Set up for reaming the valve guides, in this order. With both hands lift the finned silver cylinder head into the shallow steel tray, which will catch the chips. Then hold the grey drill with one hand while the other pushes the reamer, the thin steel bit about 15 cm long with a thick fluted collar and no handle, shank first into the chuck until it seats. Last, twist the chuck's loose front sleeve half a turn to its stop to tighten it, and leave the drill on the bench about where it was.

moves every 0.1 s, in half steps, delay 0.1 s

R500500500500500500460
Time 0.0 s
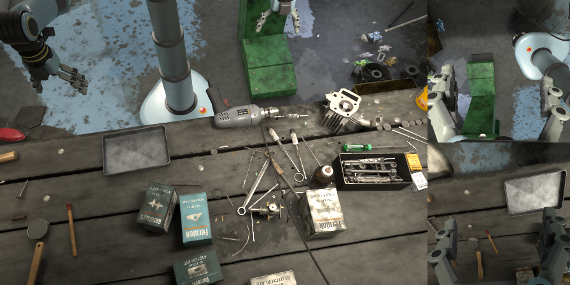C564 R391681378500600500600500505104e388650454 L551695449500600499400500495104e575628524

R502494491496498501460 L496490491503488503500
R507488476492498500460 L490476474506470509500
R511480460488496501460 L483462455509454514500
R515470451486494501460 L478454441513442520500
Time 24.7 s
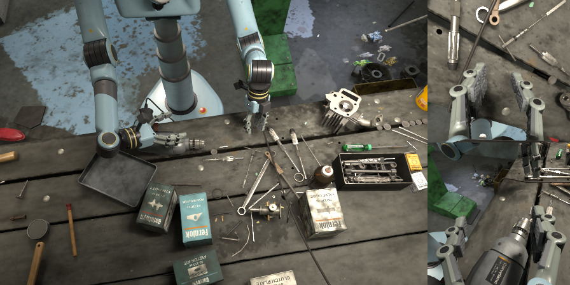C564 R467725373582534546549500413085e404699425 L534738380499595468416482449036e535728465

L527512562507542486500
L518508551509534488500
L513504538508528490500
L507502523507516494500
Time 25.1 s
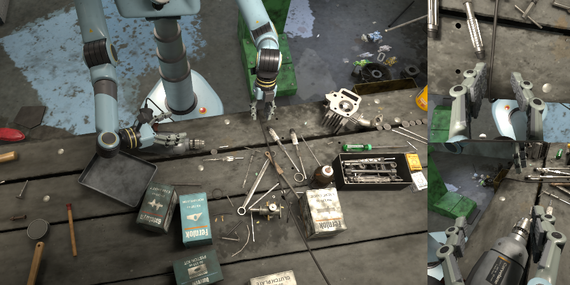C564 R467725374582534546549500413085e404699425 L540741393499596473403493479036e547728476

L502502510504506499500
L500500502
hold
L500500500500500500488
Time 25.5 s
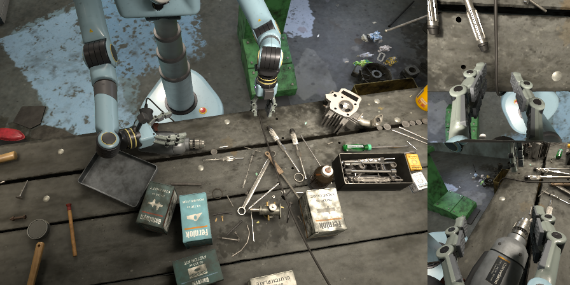C564 R467725373582534546549500413085e404699425 L541741396499597476401496486036e549727478

L500512500503498497500
L500530500509494494500
L498538500509494494500
L498536500
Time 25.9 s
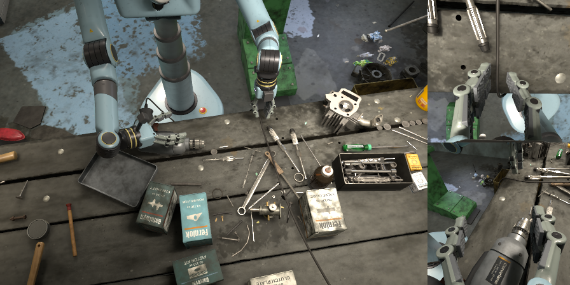C564 R467725374582534546549500413085e404699425 L541744396502598479401498484024e546728477

L500530502502498500500
L500522502
L500512500
hold
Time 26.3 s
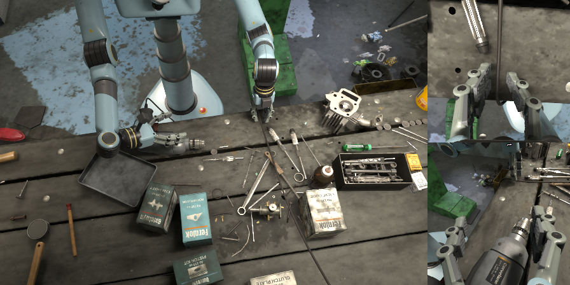C564 R467725373582534546549500413085e404699425 L541752396503598481402500482024e542731478

L500500502
L500500502500500498476
hold
hold
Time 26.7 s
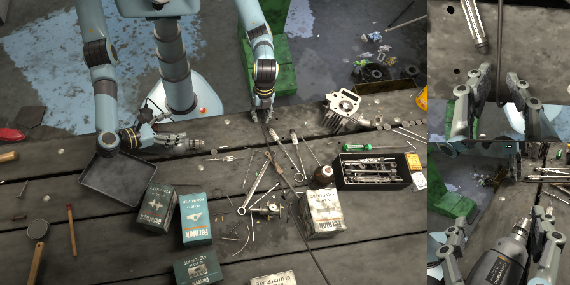C564 R467725373582534546549500413085e404699425 L541752396503598481402500482023e542731479

hold
hold
hold
hold
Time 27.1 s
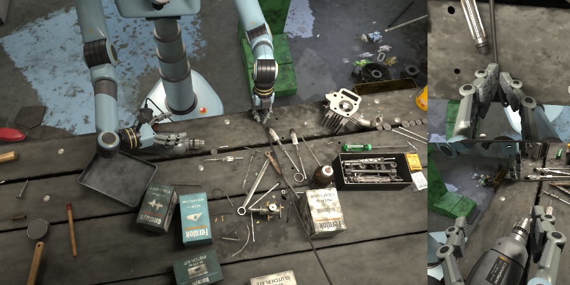C564 R467725373582534546549500413085e404699425 L541752396504598481402500482003e542731479

hold
hold
hold
hold
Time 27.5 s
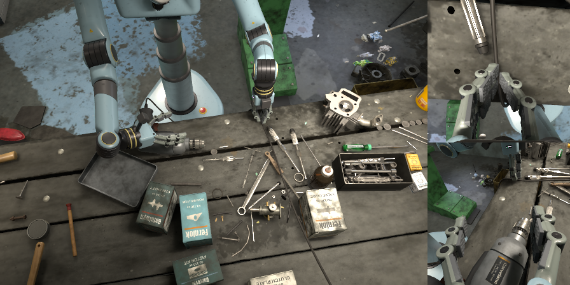C564 R467725373582534546549500413085e404699425 L541752396504598481402500482003e542731479

hold
hold
hold
hold
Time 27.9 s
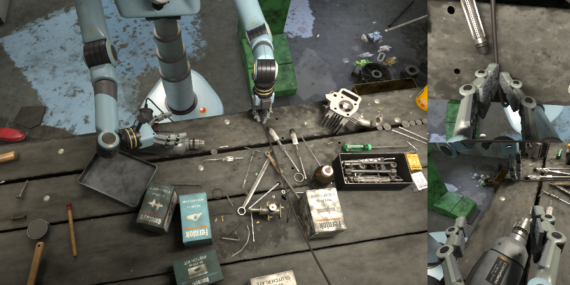C564 R467725373582534546549500413085e404699425 L541752396504598481402500482003e542731479

hold
hold
L499496502
L495480514494500499500
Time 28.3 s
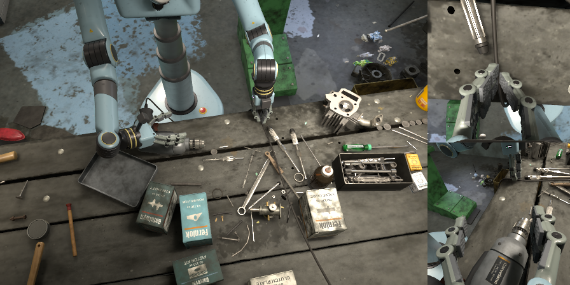C564 R467725373582534546549500413085e404699425 L541752396504598481402500482003e542731479

L487462526487500499500
L473450533483502498500
L455448535481502498500
L438454525479500499500
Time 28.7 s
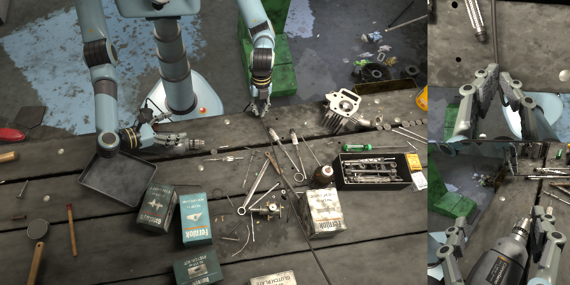C564 R467725374582534546549500413085e404699425 L538745401505596473401500483003e545731484

L424464509478500503500
L416476493482500510500
L414486483488500517500
L414498475493502522500
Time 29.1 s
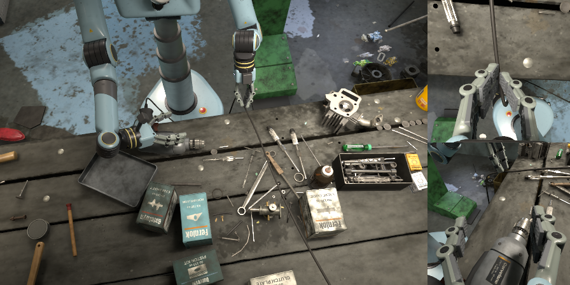C564 R467725374582534546549500413085e404699425 L520737403501591458402493483002e525739485

L417508470497502521500
L427520461499502515500
L437530457502502508500
L455536455
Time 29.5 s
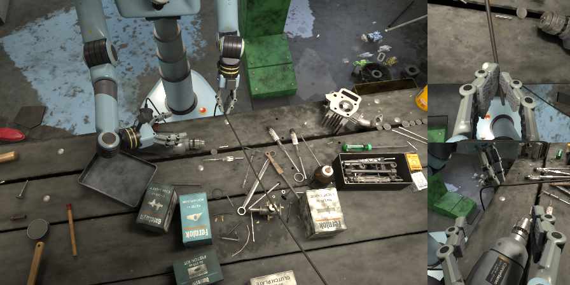C564 R467725374582534546549500413085e404699425 L505739396489589456403481485002e509740482

L473538455
L489538463500500500500
L498530476
L504516489
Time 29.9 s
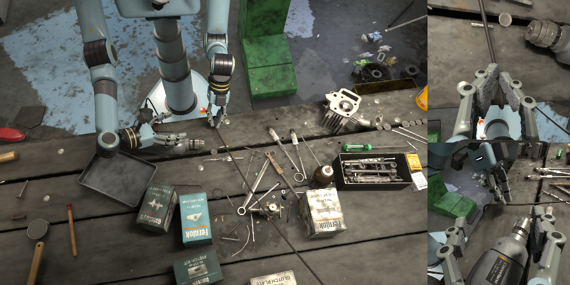C564 R467725373582534546549500413085e404699425 L498748386488590458403479485000e499739478

hold
L500500502
hold
hold
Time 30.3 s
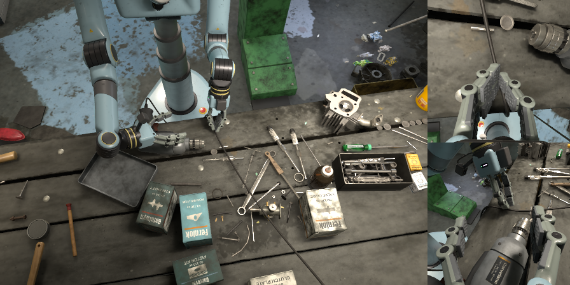C564 R467725373582534546549500413085e404699425 L498749386488590457403479485000e499739479

hold
hold
hold
hold
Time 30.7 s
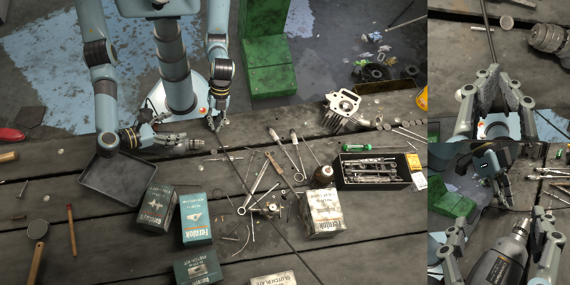C564 R467725373582534546549500413085e404699425 L498749386488589457403479485000e499739479

hold
hold
hold
hold
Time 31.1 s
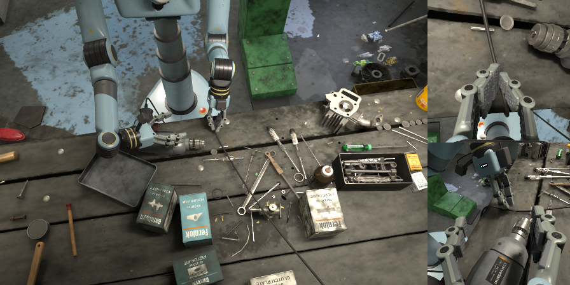C564 R467725373582534546549500413085e404699425 L498749386488589457403480485000e499739479

hold
hold
hold
hold
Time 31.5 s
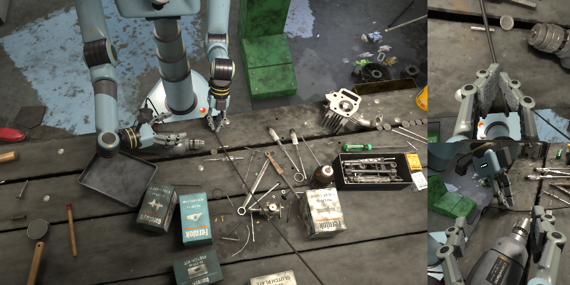C564 R467725373582534546549500413085e404699425 L498749386488590457403480485000e499739479

hold
hold
hold
hold
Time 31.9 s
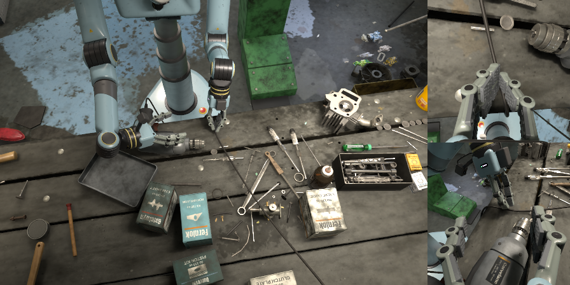C564 R467725373582534546549500413085e404699425 L498749386488590457403480485000e499739479

hold
L500500500500500500515
hold
hold
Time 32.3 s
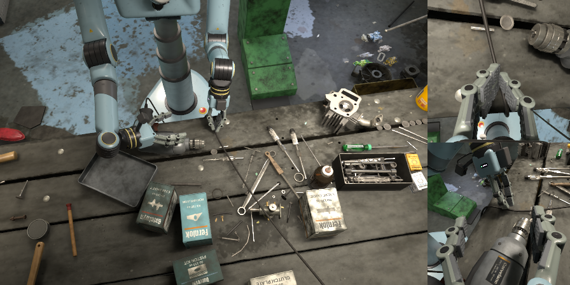C564 R467725373582534546549500413085e404699425 L498750386488590457403480485000e499739479

hold
hold
hold
L500482500500498502500
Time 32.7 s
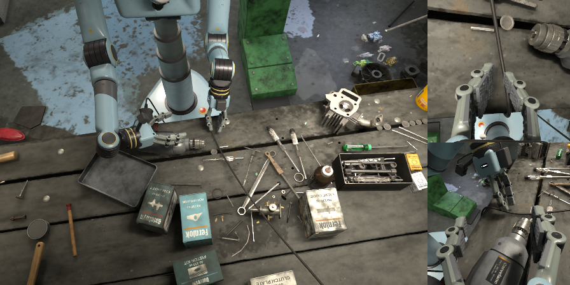C564 R467725373582534546549500413085e404699425 L498750385488590457403480485015e499739479

L502452500499492502500
L516430498497478507500
L540422497497456513500
L571430496496442517500
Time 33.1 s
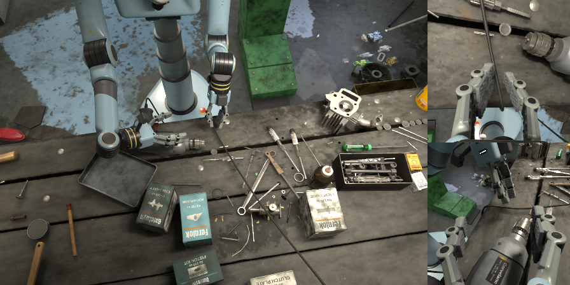C564 R467725373582534546549500413085e404699425 L500741385489589455405477478015e500738475

L593450495498440517500
L606470496501442514500
L609480499503446512500
L610484505505448511540
